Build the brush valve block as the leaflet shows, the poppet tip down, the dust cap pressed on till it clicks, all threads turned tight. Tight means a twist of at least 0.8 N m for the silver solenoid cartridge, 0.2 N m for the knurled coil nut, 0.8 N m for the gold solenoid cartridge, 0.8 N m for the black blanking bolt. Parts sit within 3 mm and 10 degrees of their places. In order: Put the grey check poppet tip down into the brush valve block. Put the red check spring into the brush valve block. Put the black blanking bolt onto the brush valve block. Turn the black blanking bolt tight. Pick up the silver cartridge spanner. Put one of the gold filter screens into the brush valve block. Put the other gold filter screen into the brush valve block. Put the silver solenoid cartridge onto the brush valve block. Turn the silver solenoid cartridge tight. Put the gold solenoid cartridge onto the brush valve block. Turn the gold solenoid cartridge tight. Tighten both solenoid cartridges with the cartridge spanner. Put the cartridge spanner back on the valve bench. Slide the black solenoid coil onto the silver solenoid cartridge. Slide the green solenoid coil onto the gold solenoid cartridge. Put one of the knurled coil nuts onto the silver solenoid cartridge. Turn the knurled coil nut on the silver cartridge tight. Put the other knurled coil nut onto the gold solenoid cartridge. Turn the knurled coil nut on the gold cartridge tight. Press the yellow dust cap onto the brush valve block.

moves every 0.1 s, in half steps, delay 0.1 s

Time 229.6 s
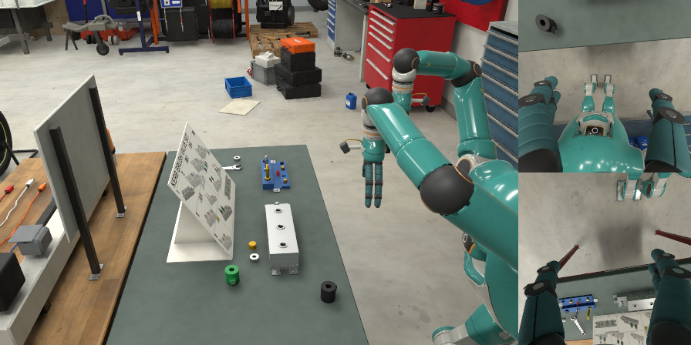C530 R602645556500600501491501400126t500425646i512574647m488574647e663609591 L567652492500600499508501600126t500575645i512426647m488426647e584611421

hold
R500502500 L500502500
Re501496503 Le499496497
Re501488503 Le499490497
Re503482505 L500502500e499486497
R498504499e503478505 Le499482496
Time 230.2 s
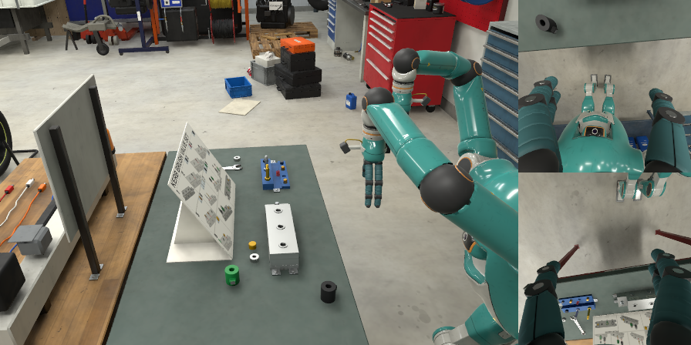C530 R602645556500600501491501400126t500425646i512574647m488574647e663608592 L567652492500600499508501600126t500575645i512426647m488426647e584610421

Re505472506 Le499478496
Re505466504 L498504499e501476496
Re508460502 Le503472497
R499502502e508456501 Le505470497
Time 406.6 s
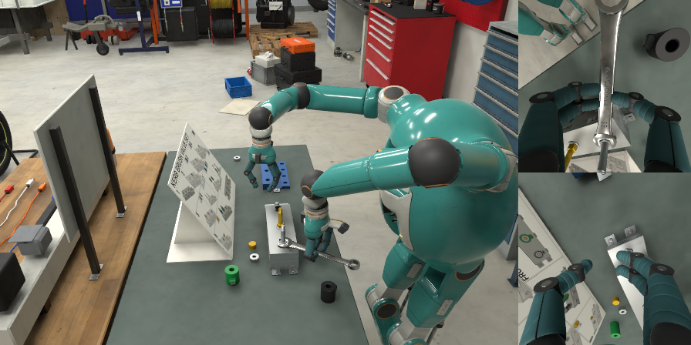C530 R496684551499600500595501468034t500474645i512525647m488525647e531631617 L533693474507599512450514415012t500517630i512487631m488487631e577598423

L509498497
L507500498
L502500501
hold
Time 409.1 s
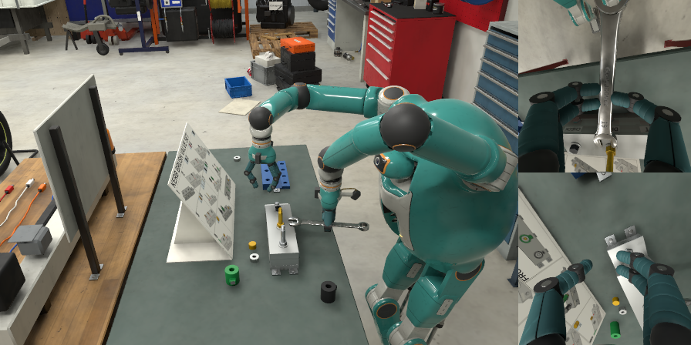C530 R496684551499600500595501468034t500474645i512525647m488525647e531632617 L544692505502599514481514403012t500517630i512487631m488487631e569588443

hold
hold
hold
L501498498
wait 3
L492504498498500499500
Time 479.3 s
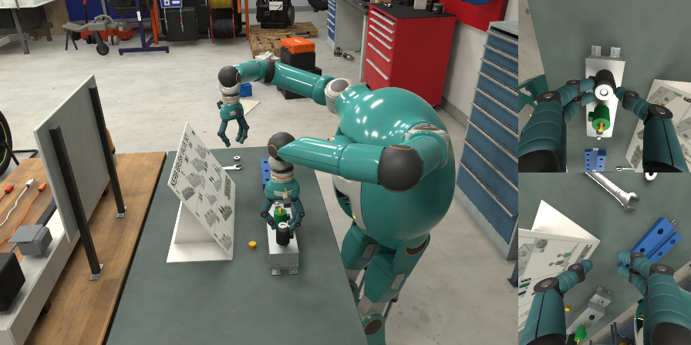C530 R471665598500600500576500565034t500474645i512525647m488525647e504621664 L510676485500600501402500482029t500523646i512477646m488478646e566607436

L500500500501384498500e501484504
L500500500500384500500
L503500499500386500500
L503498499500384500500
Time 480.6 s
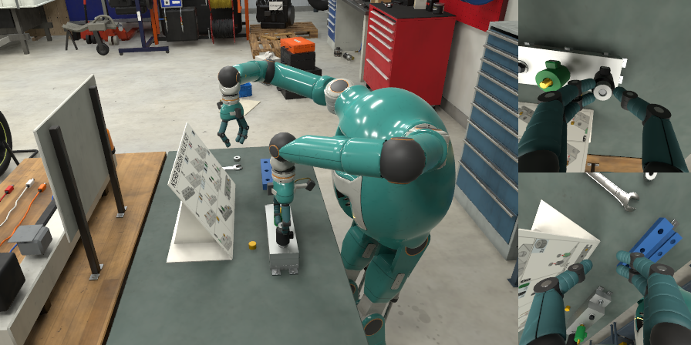C530 R471665598500600500576500565034t500474645i512525647m488525647e504621664 L510676485499600500511500401023t500520646i512480647m488480646e566603437

Lt500479490i500516494m500517494
Lt500479489i500517493m500518493
L500498500500506500500t500478490i500517494m500519493
L500498500500524500500e501494503
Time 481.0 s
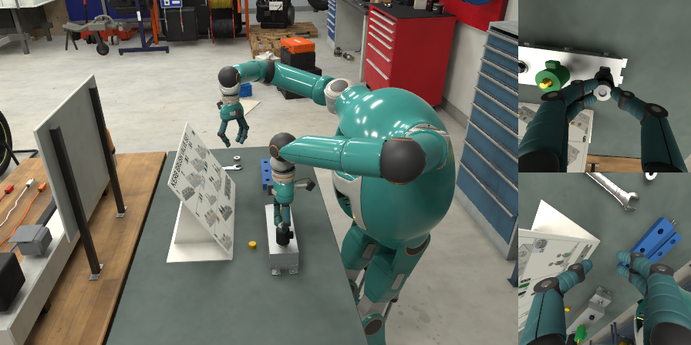C530 R471665598500600500576500565034t500474645i512525647m488525647e504621664 L510676485499600500510500401016t500516644i512483646m488482646e566603437

L500498500500546500500
L498498499500578500500i500517493
L497498501500604500500
L499498502499616502500
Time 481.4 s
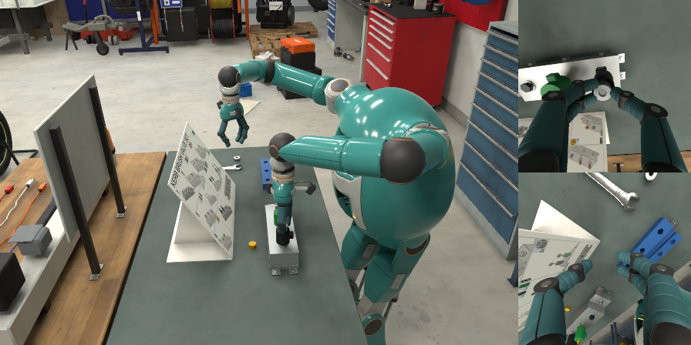C530 R471665598500600500576500565034t500474645i512525647m488525647e504621664 L510676485500600501466501406016t500516645i512484646m488482646e566605437

L499498502499620502500e499508497
L499500502500618500500
L501500503498618499500
L501498503499618502500
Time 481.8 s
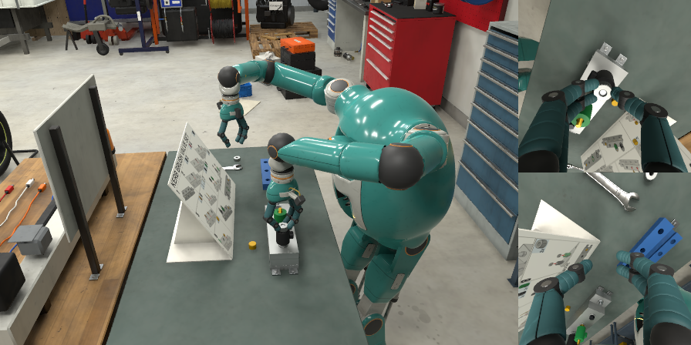C530 R471665598500600500576500565034t500474645i512525647m488525647e504621664 L510676485500600501406501466016t500517645i512484646m488483646e565607436

L503500503500620500500e498506499
L504500501500620500500
L504500501500618500500
L504500501500618500500
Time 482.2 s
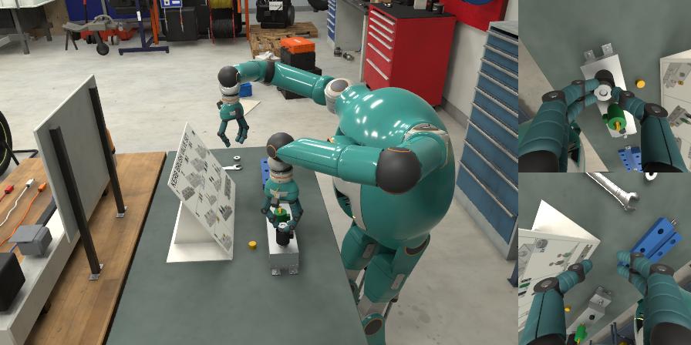C530 R471665598500600500576500565034t500474645i512525647m488525647e504621664 L509676486500600501409500542016t500517645i512484646m488483646e565609436

L506500502498620499500e498506499
L506500500498620499500
L506500500500618500500
L507500498500618500500
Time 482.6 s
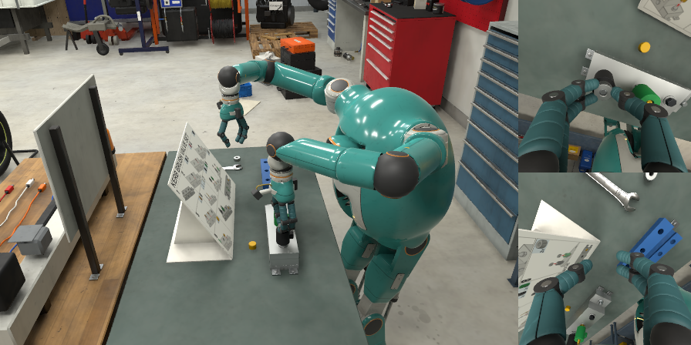C530 R471665598500600500576500565034t500474645i512525647m488525647e504621664 L510676486501600499476501597016t500517645i512484646m488483646e564611436

L507500498500618500500e503504497
L506500495498620499500
L506500495500618500500
L506500495500618500500
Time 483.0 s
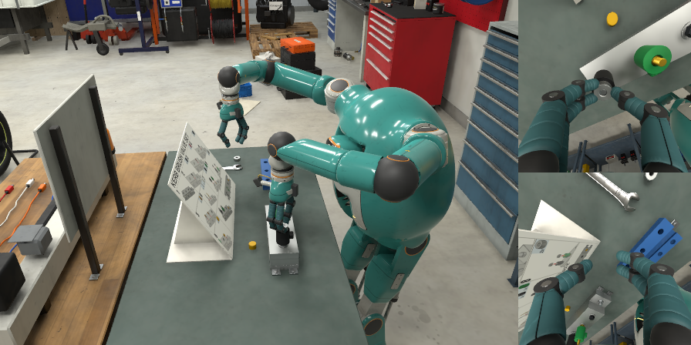C530 R471665598500600500576500565034t500474645i512525647m488525647e504621664 L510676486500600499560501580016t500517645i512484646m488483646e564613435

L504500495498614499500e504504495
L504500495498594499500
L504500495500570500500
L502500494500548500500
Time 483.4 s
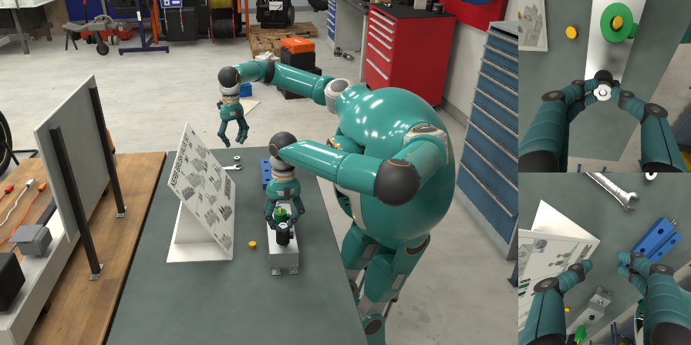C530 R471665598500600500576500565034t500474645i512525647m488525647e504621664 L511677486500600499599500511016t500517645i512484646m488483646e564615434

L501500496500532500500
L503500499500516500500
L502500501500506500500
hold
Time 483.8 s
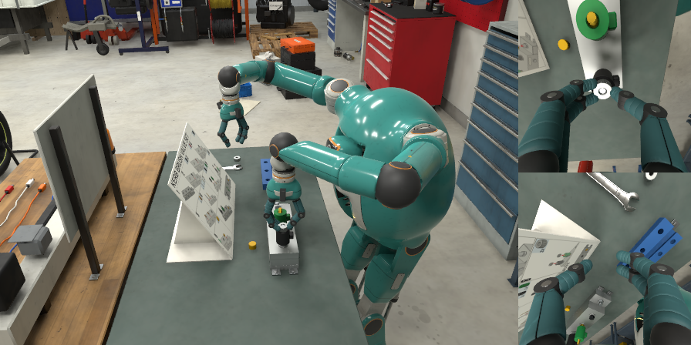C530 R471665598500600500576500565034t500474645i512525647m488525647e504621664 L511677485499600499599501486016t500516645i512482646m488484646e565616434

hold
Lt500489496i500510497m500508497
Lt500501500i500501500m500501500
Lt500502500i500499500m500499500
Lt500502500i500498500m500498500
Lt500503500i500497500m500497500
Lt500505500i500496500m500495500
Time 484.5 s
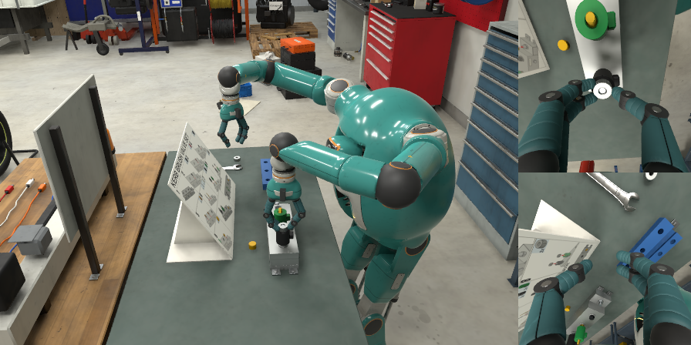C530 R471665598500600500576500565034t500474645i512525647m488525647e504621664 L511676485499600499599501485021t500519645i512479647m488482646e565616434

Lt500505500i500496500m500495500
Li500499500m500495500
Lm500498500
hold
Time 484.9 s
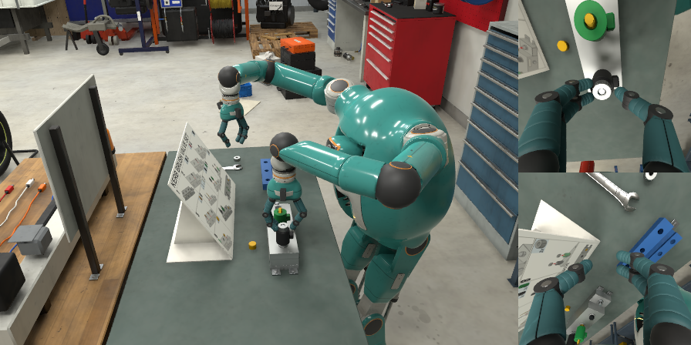C530 R471665598500600500576500565034t500474645i512525647m488525647e504621664 L511677485499600499599500485030t500524645i512475647m488477646e565616434

hold
hold
R498518525 L501476498
R498536552 L502454494500496500500
R500554580 L508458473500474500500
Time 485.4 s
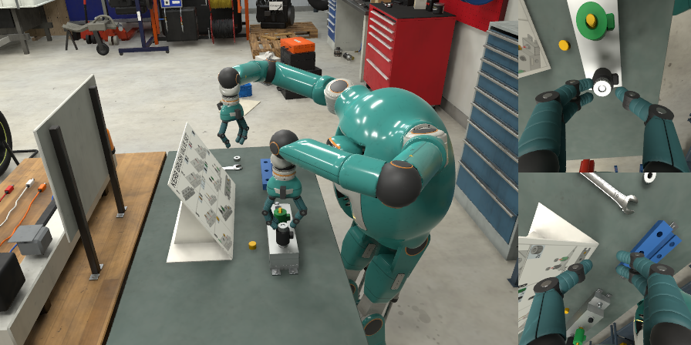C530 R470668602500600500576500565034t500474645i512525647m488525647e505622665 L511673485499600499599501486031t500524645i512476647m488476646e565615434

R498568600 L515478446500450500500
R497576610 L523498415500426500500e565488472
R497576610 L527514395500410500500e576492472
R497574608 L530522386501400498500
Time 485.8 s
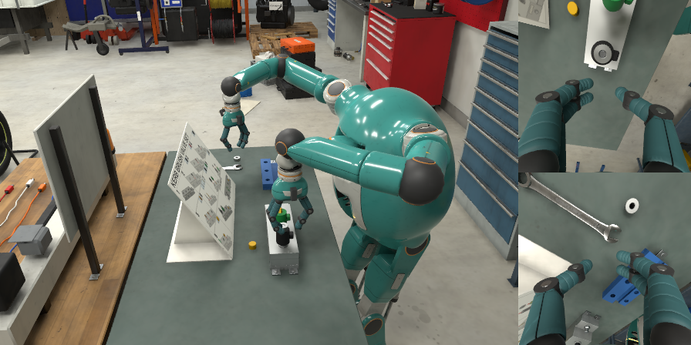C530 R470683624500600500576500565034t500474645i512525647m488525647e518621678 L515670471499600499596501529031t500524645i512476647m488476646e574611430

R498566598499500502500 L529522388501400498500
R499554577 L527522395500406500500
R498536554 L525518407500418500500
R497518529 L522516425498434499500
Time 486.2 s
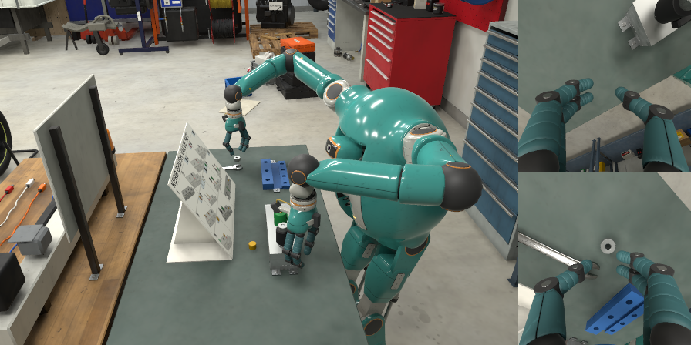C530 R470697644500600500575500566034t500474645i512525647m488525647e529617684 L521675445500600500546500589031t500524645i512476647m488476646e593612425

L514512448498454499500
L507506473500476500500
R500500500
hold
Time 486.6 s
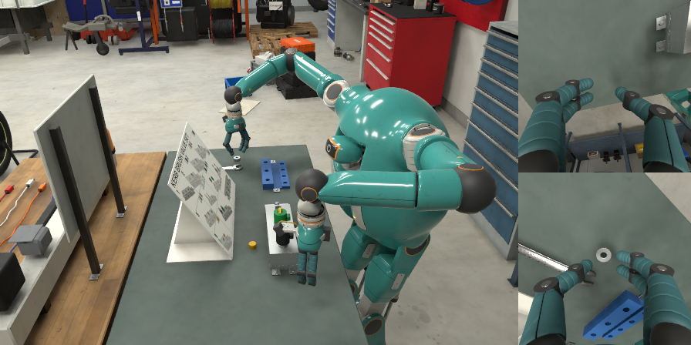C530 R470697645500600500576500566034t500474645i512525647m488525647e529617685 L524676438501600500525500597031t500524645i512476647m488476646e596613424

hold
hold
R496516499500502500500
R494530498
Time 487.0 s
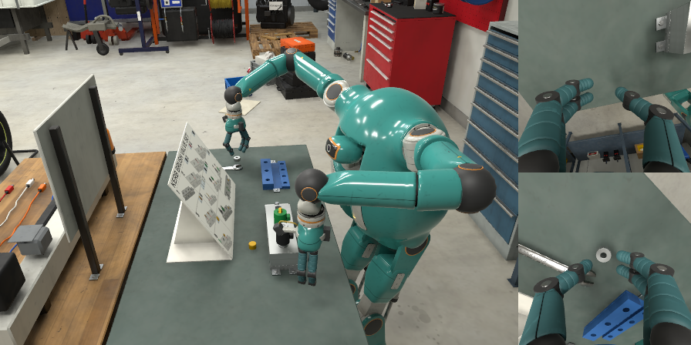C530 R469698645500600500576500565034t500474645i512525647m488525647e529617685 L524676438501600500526500597031t500524645i512476647m488476646e597613424

R496536499
R496528499
R500516500
hold
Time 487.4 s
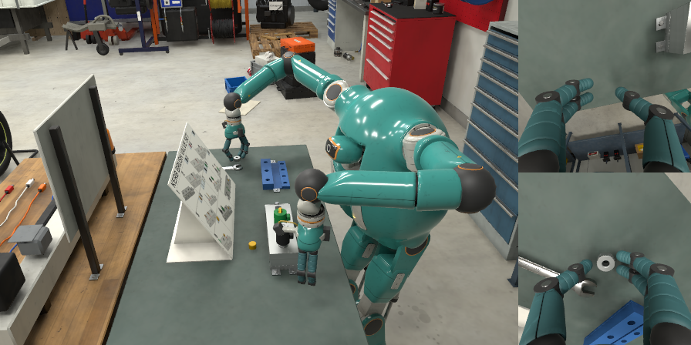C530 R469704645500600500576500565034t500474645i512525647m488525647e527620684 L523676438501600500526500597031t500524645i512476647m488476646e596613424

R500502500
hold
Rt500504500i500495500m500496500
Ri500494500m500495500
